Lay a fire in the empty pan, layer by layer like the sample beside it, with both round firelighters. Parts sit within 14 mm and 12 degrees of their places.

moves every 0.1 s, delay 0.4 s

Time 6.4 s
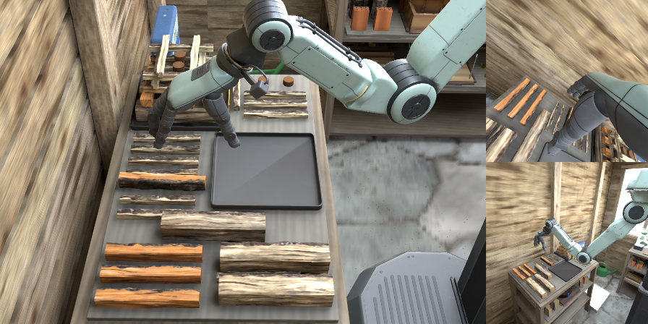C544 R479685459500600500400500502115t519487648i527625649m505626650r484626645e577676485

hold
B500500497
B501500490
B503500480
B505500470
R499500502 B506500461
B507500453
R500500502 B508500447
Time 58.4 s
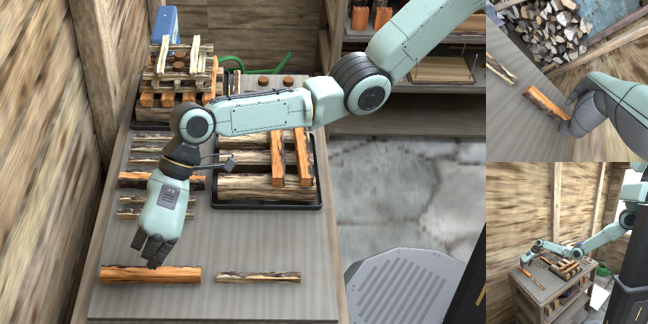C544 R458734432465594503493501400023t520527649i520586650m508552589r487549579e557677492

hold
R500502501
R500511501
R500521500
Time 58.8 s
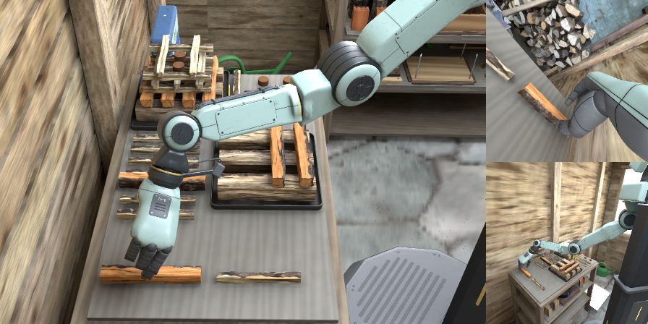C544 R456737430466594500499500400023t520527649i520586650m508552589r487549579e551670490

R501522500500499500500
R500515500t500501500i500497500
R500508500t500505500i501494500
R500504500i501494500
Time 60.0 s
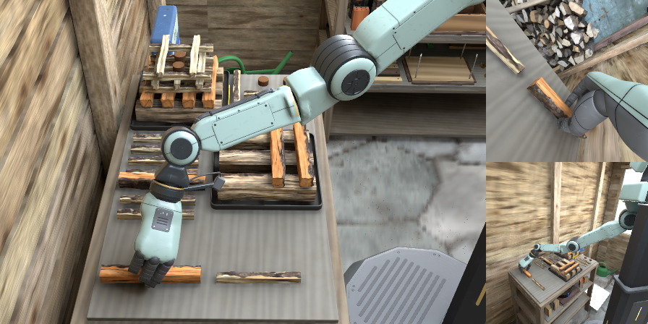C544 R456747430466594500500500400014t519532649i520578651m508552589r487549579e548666489

R500498500t502518495i503484495m500500496r500500497
R501490501500502500500m500500496r500500497
R502480502500504500500m500500496r500501497
R504477505500505500500
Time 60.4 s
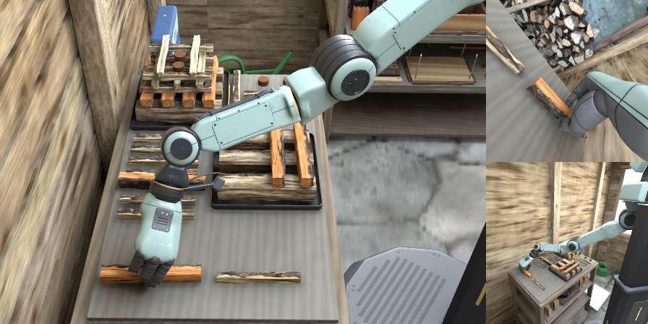C544 R456747430466594500500500400012t520533648i521576650m508552586r487549576e548666489

R507481510500508500500t502517496m500500496r500501497
R510486515500510500500
R512488517500511500500m500500497r500501497
R515488521500514500500m500501498
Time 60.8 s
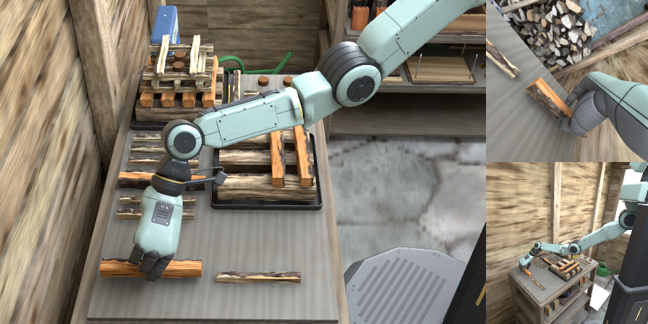C544 R456741430466594502496500400012t520533648i521576650m508552581r487549572e551670490

R518488525500516500500
R520489528500517500500m500502499r500501499
R521489530501518500500
R521491531501519499500
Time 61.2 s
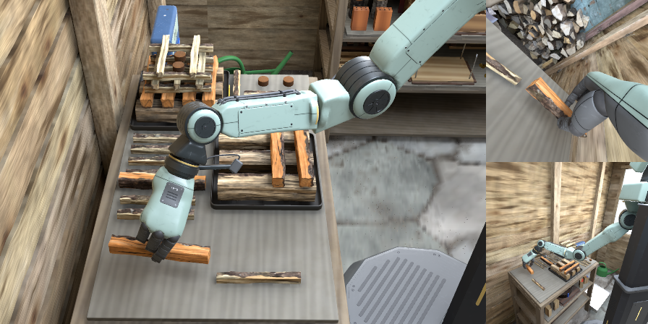C544 R461735437466594507481500402012t520533648i521576650m508552577r487550569e560681494

R521492531500519499500
R521493532500519500500
R521493532501519500500
R522494532501519500500
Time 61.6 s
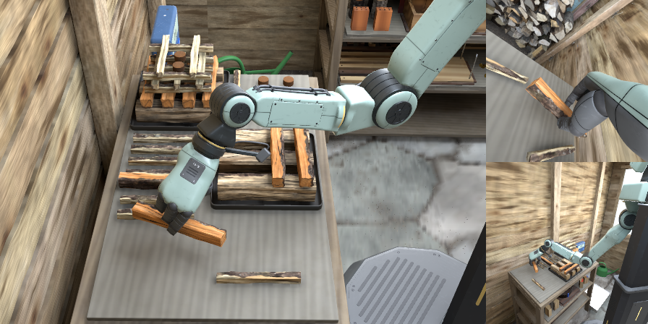C544 R470729451469594515456500410013t520533648i521576650m508554576r487551568e574691499

R522495532501519500500
R521496532501519499500
R521496533501519499500
R521497533501519499500
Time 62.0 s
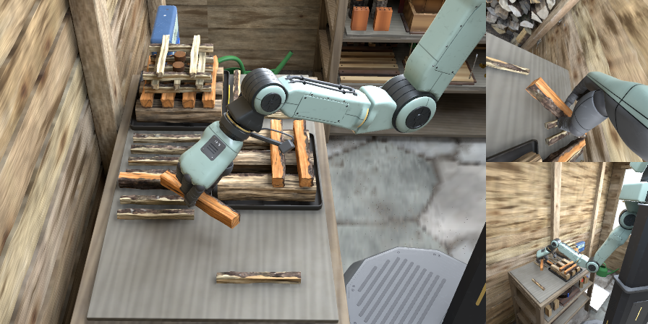C544 R479726465475594523432499427013t520533648i521576650m508554576r487552567e586698504

R521498533501519500500
R521499533501519500500
R522500534501519499500
R521502533501519499500
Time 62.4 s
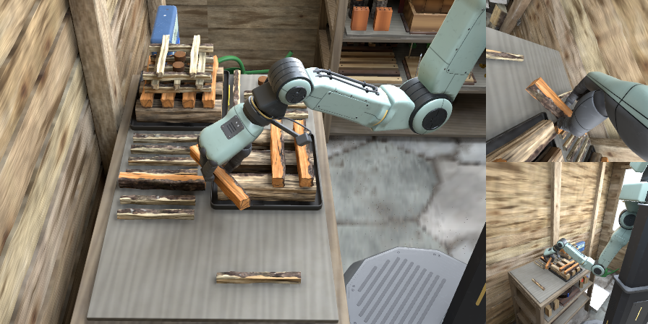C544 R489724480482594529414499449013t520533648i521576650m508554576r487552567e596702508

R520505533501518499500
R518510529501517499500
R514515522501516499500
R508513513501510500500t503517495
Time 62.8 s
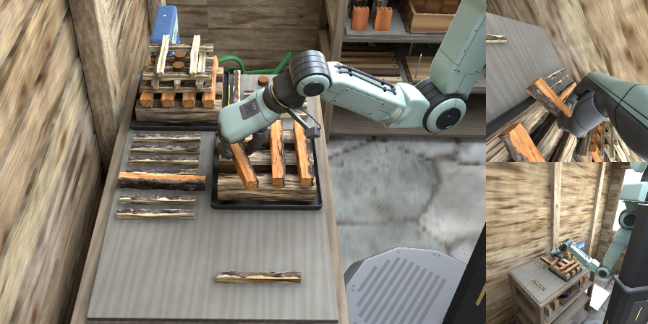C544 R499723495491594532403499476013t520533648i521576650m508554576r487552567e605705512

R503506505501504500500
hold
hold
R499506500501498499500
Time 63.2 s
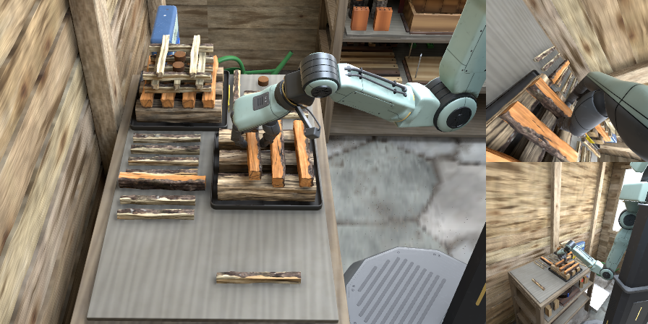C544 R506728506500594534400500500013t520533648i521576650m508554576r487552567e612706514

R499511501
R500510501500499500500
R500506500t502513497i501488497
R500503500t500504499i500496499
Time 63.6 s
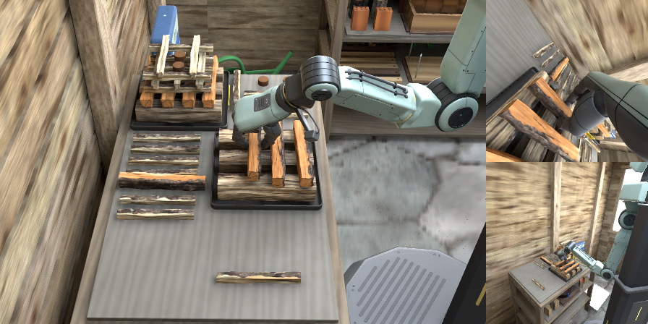C544 R507729507500594534400500502013t520533648i521576650m508554576r487552567e613706514

R500502500t500499500i500501500
hold
Rt500499500
Ri500501500
